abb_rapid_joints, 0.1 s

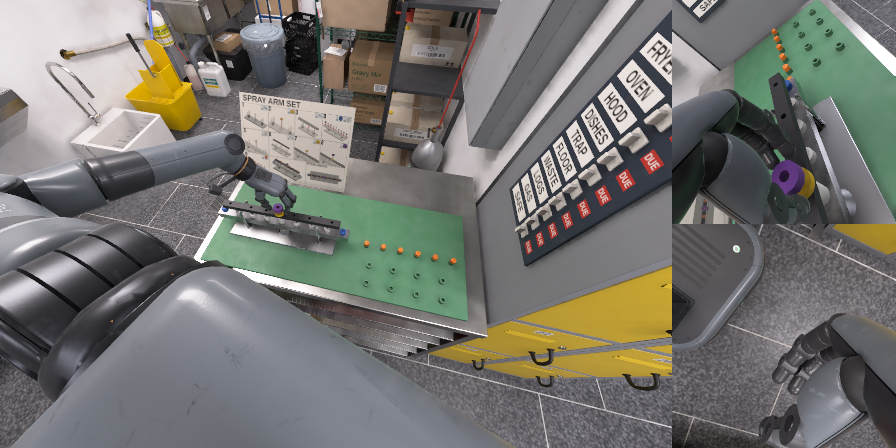R joints -37 12 -8 77 11 -55 -5, 13 -337 701, -78 0 -62, 62 1 -78, 32, tips 17 23 124, 26 71 125, 6 71 124, -15 71 121. L joints -22 78 0 110 108 -54 -66, 396 406 1034, 0 0 -100, -44 90 -1, 35, tips 17 -21 124, 26 -72 125, 6 -72 124, -13 -40 64. Torso joints 879. Base. Head 31 57. Camera 109 36 1620, 47 27 -84, 51 -86 0
T_ROB_R: MoveAbsJ [-37.2,12.2,-8.5,77.4,11.1,-54.8,-5.2], vmax, fine, tool0;
T_ROB_R: g_MoveTo 31.6;
T_ROB_R: Set_thumb [17.0,22.7,123.9];
T_ROB_R: Set_index [25.7,70.9,124.7];
T_ROB_R: Set_middle [5.6,70.7,124.2];
T_ROB_R: Set_ring [-14.7,71.1,121.2];
T_ROB_L: MoveAbsJ [-21.6,78.0,0.1,109.8,108.0,-53.9,-66.2], vmax, fine, tool0;
T_ROB_L: g_MoveTo 35.1;
T_ROB_L: Set_thumb [16.9,-20.7,123.5];
T_ROB_L: Set_index [25.8,-72.4,124.5];
T_ROB_L: Set_middle [5.6,-72.3,124.1];
T_ROB_L: Set_ring [-13.1,-39.9,63.7];
Set_torso [878.6];
Set_base [0.0,0.0,0.0];
Set_head [30.5,57.3];

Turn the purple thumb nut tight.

T_ROB_R: MoveAbsJ [-37.3,12.2,-8.5,77.7,11.0,-54.9,-5.1], vmax, fine, tool0;
T_ROB_R: g_MoveTo 31.1;
T_ROB_R: Set_index [25.7,70.7,123.9];
T_ROB_R: Set_middle [5.6,70.0,124.7];
T_ROB_R: Set_ring [-15.0,71.0,121.3];
T_ROB_L: MoveAbsJ [-33.0,81.7,3.8,117.5,98.4,-35.5,-42.1], vmax, fine, tool0;
T_ROB_L: g_MoveTo 34.9;
T_ROB_L: Set_thumb [17.0,-20.4,123.5];
T_ROB_L: Set_index [25.4,-71.9,124.5];
T_ROB_L: Set_middle [5.6,-72.0,124.0];
T_ROB_L: Set_ring [-13.3,-39.8,65.2];
Set_base [0.1,0.0,0.0];
